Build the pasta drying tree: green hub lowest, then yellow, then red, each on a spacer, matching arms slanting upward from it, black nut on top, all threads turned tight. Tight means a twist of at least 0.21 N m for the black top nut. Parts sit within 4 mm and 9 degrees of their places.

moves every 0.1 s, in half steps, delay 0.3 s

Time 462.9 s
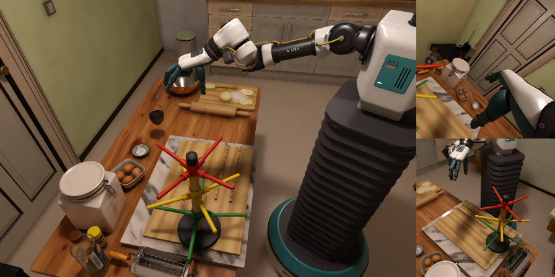C543 R480622436474597498404474492096t516488623i524605625m506606625r490540566l479539560e542629499

hold
hold
hold
hold
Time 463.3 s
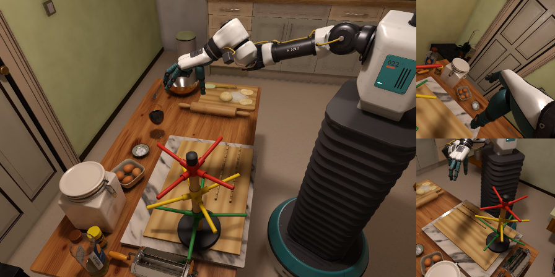C543 R480622436474597498404474493096t516488623i524605625m506606625r490540566l479539560e542628499

hold
hold
hold
hold
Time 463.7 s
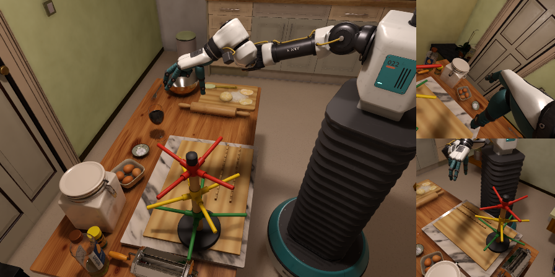C543 R480622436474597498404474493096t516488623i524605625m506606625r490540566l479539560e542628499

done
